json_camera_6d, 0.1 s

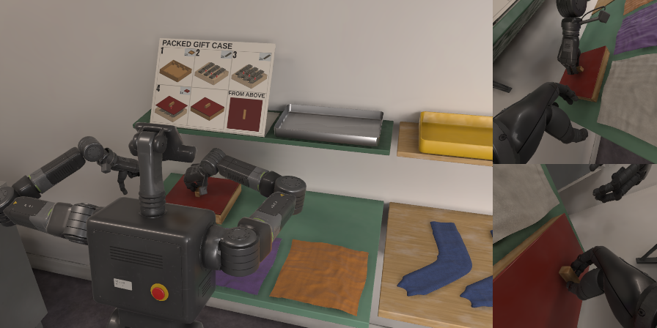R -175 92 1774, 19 50 84, -96 -10 27, 13, tips 15 32 124, 24 60 126, 6 60 126, -10 43 56, -22 42 51. L -393 84 1677, 8 82 57, -88 32 -34, 62, tips 15 -8 125, 24 -84 126, 6 -85 126, -10 -41 66, -21 -39 60. Base. Camera 1788, -5 -86 -50
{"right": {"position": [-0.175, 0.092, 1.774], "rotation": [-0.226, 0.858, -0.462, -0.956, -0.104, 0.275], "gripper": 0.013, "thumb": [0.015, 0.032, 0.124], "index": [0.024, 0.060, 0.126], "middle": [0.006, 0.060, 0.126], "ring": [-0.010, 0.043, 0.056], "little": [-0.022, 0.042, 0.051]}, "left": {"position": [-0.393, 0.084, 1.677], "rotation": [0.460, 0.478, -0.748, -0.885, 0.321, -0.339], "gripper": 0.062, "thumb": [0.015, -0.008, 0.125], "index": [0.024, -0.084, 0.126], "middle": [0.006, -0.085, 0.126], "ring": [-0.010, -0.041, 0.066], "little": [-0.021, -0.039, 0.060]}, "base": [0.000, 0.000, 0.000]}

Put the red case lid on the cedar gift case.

{"right": {"position": [-0.174, 0.094, 1.775], "rotation": [-0.226, 0.860, -0.458, -0.956, -0.105, 0.274], "gripper": 0.000, "thumb": [0.015, 0.052, 0.117], "index": [0.022, 0.052, 0.123], "middle": [0.005, 0.050, 0.120], "ring": [-0.010, 0.043, 0.056], "little": [-0.022, 0.042, 0.051]}, "left": {"position": [-0.393, 0.084, 1.677], "rotation": [0.460, 0.478, -0.749, -0.885, 0.320, -0.339], "gripper": 0.062, "thumb": [0.015, -0.008, 0.125], "index": [0.024, -0.085, 0.126], "middle": [0.006, -0.085, 0.126], "ring": [-0.010, -0.041, 0.066], "little": [-0.021, -0.039, 0.060]}, "base": [0.000, 0.000, 0.000]}
